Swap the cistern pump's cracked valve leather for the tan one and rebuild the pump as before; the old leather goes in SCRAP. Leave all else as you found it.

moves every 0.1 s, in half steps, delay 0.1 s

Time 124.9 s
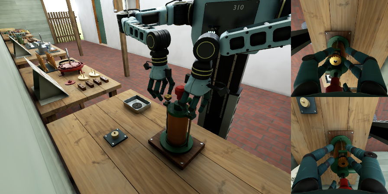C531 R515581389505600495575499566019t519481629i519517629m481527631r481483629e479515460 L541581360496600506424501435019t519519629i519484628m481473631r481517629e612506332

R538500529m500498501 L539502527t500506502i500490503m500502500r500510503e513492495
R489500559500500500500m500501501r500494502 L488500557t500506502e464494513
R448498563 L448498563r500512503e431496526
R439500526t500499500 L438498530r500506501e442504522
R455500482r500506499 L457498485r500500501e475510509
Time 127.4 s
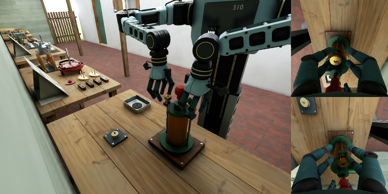C531 R515582389506600495575499566031t519476631i519524631m481529632r481476631e479514460 L540581360496600505424501435031t519524631i519476631m481471632r481524631e612506332

R538500529m500494499 L538500529m500506499
R493500566m500498499 L493500566m500502499
R451500560m500499500 L452498561
R434500529 L434498529
R460500482r500507499 L460498482
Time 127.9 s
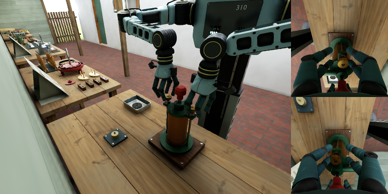C531 R516582393505600494575500566031t519476631i519524631m481524631r481473631e478514464 L541582364496600505425500434031t519524631i519476631m481476631r481527632e611506332

R501498442 L501498442
R547500441r500501500 L547500441
R571498467 L570502465
R551500514 L551502512m500506500e528492490
R511500556 L512500557e483492506
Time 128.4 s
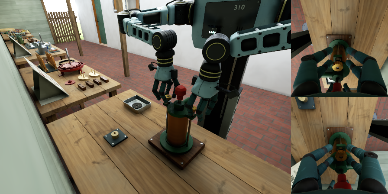C531 R521582386505600495575500566031t519476631i519524631m481525631r481476631e480515455 L547582357495600506425500434031t519524631i519476631m481475631r481524631e619506330

R462500566 L464498566m500501500e445498519
R435500544 L436498546e435506525
R449500499r500507499 L447498499e459506516
R484498453e506498456 L482498455r500495499
R533498438e511498428 L533498438
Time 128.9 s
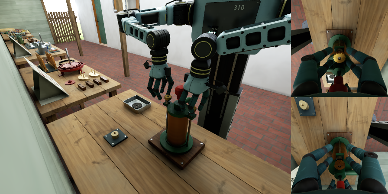C531 R513582393505600494575500566031t519476631i519524631m481524631r481475631e478515464 L539582364496600505424500434031t519524631i519476631m481476631r481525631e610506333

R566498447r500501500e515498427 L568500445r500499500
R562498466e512502449 L563502463
R539500484m500495499e506500475 L539502484m500505499
Lm500502500
Rm500499500
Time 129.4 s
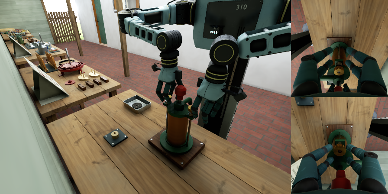C531 R522582384505600495575500566031t519476631i519524631m481524631r481476631e480515452 L548582355495600506424500434031t519524631i519476631m481476631r481524631e620505329

hold
hold
R502498531 L502500531
R495500559 L495500559
R467500569m500501500 L467498569
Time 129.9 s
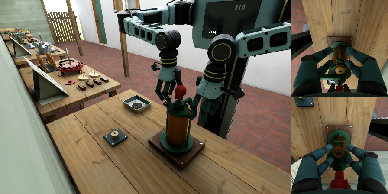C531 R522582387505600495575500566031t519476631i519524631m481524631r481476631e480515453 L547582357495600505425500434031t519524631i519476631m481476631r481524631e619505330

R441500555 L441498555
R441500514 L441498514
R464500470r500507498 L467498471r500494499
R514498442r500503499 L514498442
R556498442r500501500 L555500440r500499500
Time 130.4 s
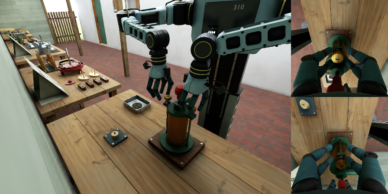C531 R513582390505600495575499566031t519476631i519524631m481526632r481476631e479515460 L539582361496600505424501435031t519524631i519476631m481474632r481524631e612506332

R567498481 L567502479
R547500526m500494499 L547502526m500506499
R498500560 L498500560
R452500568m500499500 L454498567m500501500
R437500531e494492542 L438498530
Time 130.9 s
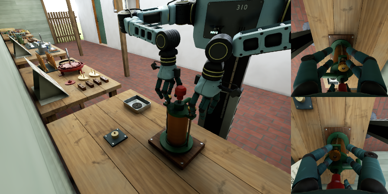C531 R521582390504600494575500566031t519476631i519524631m481524631r481471632e479515458 L546582361495600505425500434031t519524631i519476631m481476631r481528632e617505330

R451500487e501494496 L451498487
R499498448r500504499e508498444 L499498448r500496499
R545498434e513504423 L545500434r500499499
R567500466e511504445 L567502466
R558500509m500495499r500499500e502502489 L558502507m500506499
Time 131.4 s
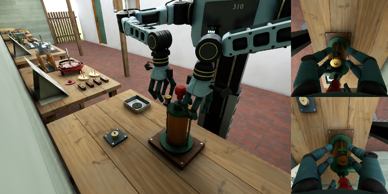C531 R518582387505600495575500566031t519476631i519524631m481527632r481476631e480515455 L544582357495600505424500434031t519524631i519476631m481473632r481524631e617506330

R512500553m500496499r500499500e492496543 L511500551
R466498571 L466498571m500501499
R439498545m500499500 L439496545
R442500503r500507499 L443498505
R483498457 L482498460r500495499
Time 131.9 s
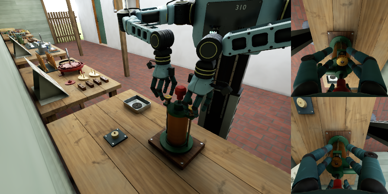C531 R515582394505600494575500566031t519476631i519524631m481524631r481473631e478514463 L541582364496600505425500434031t519524631i519476631m481476631r481527631e612506332

R529498433 L530500434r500498500
R562498453r500501500 L562502453
R567498491 L568502489m500504500
R530500538m500495499 L530500538m500506499
R484500569 L484498569m500502500
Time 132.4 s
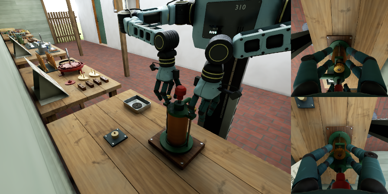C531 R521582387505600495575500566031t519476631i519524631m481525631r481476631e480515455 L547582357495600506425500434031t519524631i519476631m481475631r481524631e618506330

R445500555m500499500 L445496555
R434502523 L434498523
R465500474r500507499e503496478 L466498476r500493499
R511498439e510498433 L511500439r500497499
R552498444r500501500e513500428 L552500444r500499500
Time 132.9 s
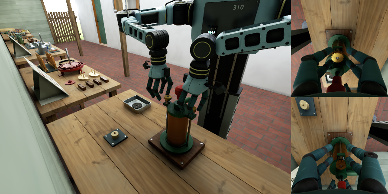C531 R513582392506600494575500566031t519476631i519524631m481524631r481476631e478514463 L539582363496600505424500435031t519524631i519476631m481476631r481524631e610507333

R572498475e509498452 L571500473
R544500523e498500505 L545502520m500506499e518490492
R503500563 L503500563
R456498562 L457498564m500501500
R434500536 L434498536
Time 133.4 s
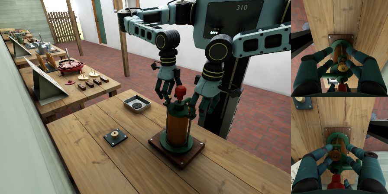C531 R519582391504600494575500566031t519476631i519524631m481524631r481469632e479514461 L545582362495600505425500434031t519524631i519476631m481476631r481530632e615506331

R454500491r500508498 L452498491r500493499
R492498448 L492498448
R540498439r500501499 L540500439r500499499
R568498459 L570502459
R557498506m500495499 L556502504m500506499
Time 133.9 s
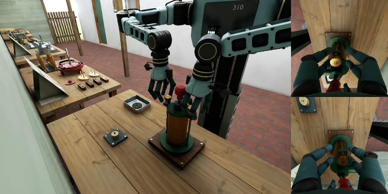C531 R518582387505600495575500566031t519476631i519524631m481527632r481476631e480515456 L544582358495600505424500434031t519524631i519476631m481472632r481524631e616507330

R520500550 L520500550
R470500566 L470498566
R437500556r500500501 L438496558m500501500
R442502539r500506500 L442498539m500499500r500495500
R465500521r500507499 L465498521m500499500r500494500
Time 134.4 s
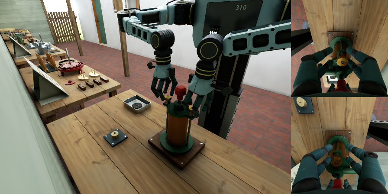C531 R514582395505600494575500566031t519476631i519524631m481524631r481474631e478514466 L540582366496600505425500434031t519524631i519476631m481476631r481526631e610507333

Rr500502500 Lr500498500
hold
hold
hold
hold
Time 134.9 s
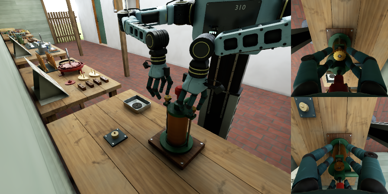C531 R513582395505600495575500566031t519476631i519524631m481524631r481476631e478514467 L538582366496600506424500434031t519524631i519476631m481476631r481524631e609508333

hold
R501498504 L501498504
R501498502
hold
hold
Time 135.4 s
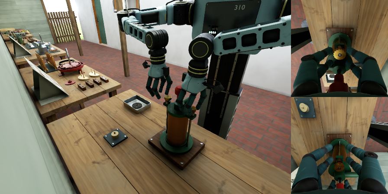C531 R512582396505600495575500566031t519476631i519524631m481524631r481476631e478514467 L538582366496600505424500434031t519524631i519476631m481476631r481524631e608508333

R503500501
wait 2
R503500473e502496470 L502500474
R507498447e506494443 L507500447
R528498433 L529500433
R554498441 L555500440
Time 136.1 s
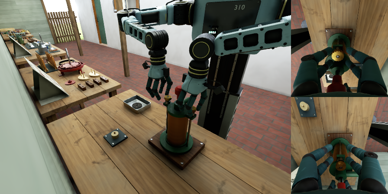C531 R512582391505600495575500566031t519476631i519524631m481524631r481476631e479514460 L538582362496600505424500434031t519524631i519476631m481475631r481524631e611508332

R565498475 L565500475m500504499
R557500512m500492499 L555500512m500508499e531486491
R519500548m500496499e492500539 L516500552e487490505
R478500571m500499500e488494570 L474498571m500502500
R445498555 L444498553
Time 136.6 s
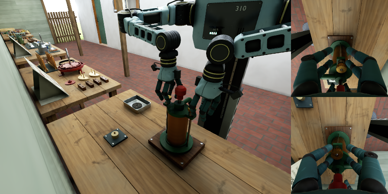C531 R522582388505600495575500566031t519476631i519524631m481524631r481476631e479515457 L547583359495600506425500434031t519524631i519476631m481476631r481524631e618506330

R436502529 L438500522m500499500
R458500483r500509498 L464498476r500492499
R495498443r500504499 L502498440r500497500
R538498434r500501499 L543500436r500499500
R565498450 L568502457
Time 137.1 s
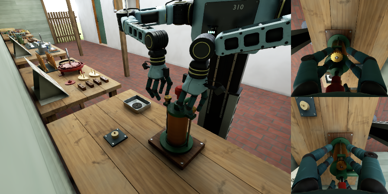C531 R512582392505600494575500566031t519476631i519524631m481524631r481476631e478514462 L538582362496600505424500434031t519524631i519476631m481476631r481524631e611507332

R562498491r500499500 L558502501m500507499
R540500535m500494499 L530500544
R495500565m500498499 L485498567
R457500570 L450498564m500501500
R438500541 L439498532
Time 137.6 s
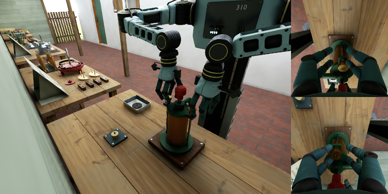C531 R521582390505600494575500566031t519476631i519524631m481524631r481470632e479514461 L546582362495600505425500434031t519524631i519476631m481476631r481530632e614507331

R443500505r500509499 L451498492r500492499
R478498461e505498465 L490498453r500496499
R517500433r500502500e510498431 L531500432r500499500
R553500439 L561500449
R568498470m500499500 L568500483
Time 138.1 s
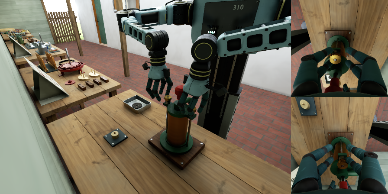C531 R514583389506600495575499566031t519476631i519524631m481529631r481476631e479514457 L541582359496600506424500435031t519524631i519476631m481470632r481524631e615508331

R551500514m500493500 L540500529m500507499
R519500555m500496500 L501500563m500502499
R476498570m500499500 L460498567m500501500
R445498560 L437498545
R440500523 L446500504r500492498
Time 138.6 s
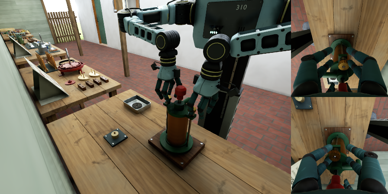C531 R521582390505600494575500566031t519476631i519524631m481524631r481470632e479514459 L545582362495600505425500434031t519524631i519476631m481476631r481531632e615507331

R455500482r500509498 L472498463r500494499e491502503
R497500444r500503499 L517498439r500498499e530494489
R537500430r500501500e512498424 L555500438
R563498455e512502437 L567502472
R564496490e507494466 L553500513r500501500
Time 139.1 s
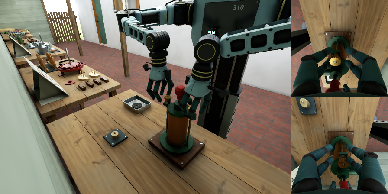C531 R516583388505600495575499566031t519476631i519524631m481530632r481476631e479514456 L543582358496600505424500434031t519524631i519476631m481471632r481523631e617506330

R536500536m500494499e497500516 L514500552
R498500568m500498500e490500556 L474498571
R457500566e489496572 L446498551e440512523
R440500546 L438498522r500494500
R465498510r500509498 L462498477r500492500
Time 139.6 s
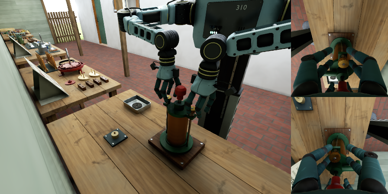C531 R518583393505600494575500566031t519476631i519524631m481524631r481469632e478513464 L542583364496600505425500434031t519524631i519476631m481476631r481528631e611507332

R502494476 L502498444r500497500
R523496462r500502500 L544500438
L565502456
Rr500499500 L541500490
L503496527
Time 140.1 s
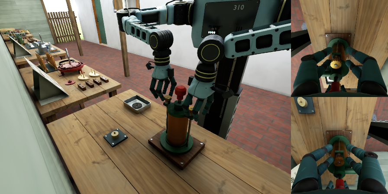C531 R517582390505600495575500566031t519476631i519524631m481524631r481476631e479513459 L545583357495600506425500434031t519524631i519476631m481474632r481524631e618507330

L482494538
hold
hold
hold
L504500499
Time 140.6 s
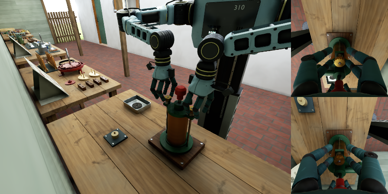C531 R517582391505600494575500566031t519476631i519524631m481524631r481476631e479513460 L542582361496600505424500435031t519524631i519476631m481476631r481524631e614507331

hold
R503498501
hold
R503498501 L503500501
hold
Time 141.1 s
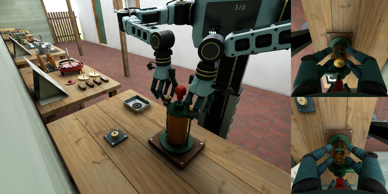C531 R517582390505600495575500566031t519476631i519524631m481524631r481476631e479513460 L543582361496600505424500434031t519524631i519476631m481476631r481524631e614507331

hold
R498498494500466500500 L508498504500466500500
R495498491500432500500 L510498509500430500500
R493498487500404500500 L512498515500404500500
R495500485499394503500 L510500518500394500500
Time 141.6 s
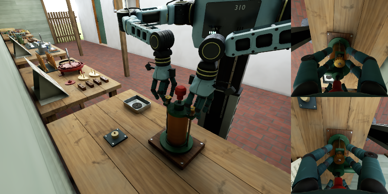C531 R517582389506600495565500576031t519476631i519524631m481524631r481476631e479513459 L543582361495600505435500424031t519524631i519476631m481476631r481524631e615507331

R497500484499392503500 L508500518500392500500e494494502
R498500484498396501500 L507500519500396500500e491494503
R500498489500424500500 L503498514500424500500e491494503
L503498509e494498502
Le498500501
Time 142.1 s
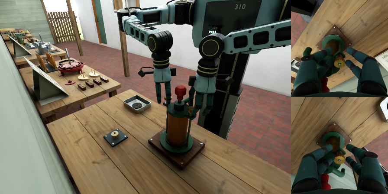C531 R516582386507600500500500600031t519476631i519524631m481524631r481476631e480513454 L545582365493600500500500400031t519524631i519476631m481476631r481524631e614506331

hold
hold
hold
Lm500511500r500489500
Lm500519494r500481494
Lm500519493r500481493
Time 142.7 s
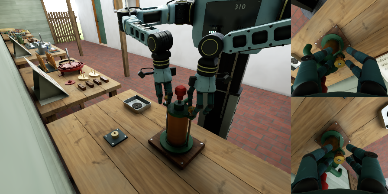C531 R516582386507600501493500600031t519476631i519524631m481524631r481476631e480513454 L545582365493600500507500400031t519524631i519476631m481478631r481522631e614506331

Lm500519493r500481493
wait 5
Rm500490501r500509502
Rm500481494r500519494
Rm500481494r500519494
Rm500481493r500519493
